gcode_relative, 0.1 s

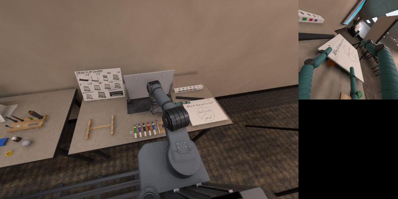R 459 -264 91, 1 -100 -9, -6 -9 99, 110. Base. Camera 14 156 863, 60 -11 -79, -17 -98 0

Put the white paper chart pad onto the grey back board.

G91 G1 X-1.3 Y2.8 Z-12.7 A0.0 B1.2 C0.0 S109.6
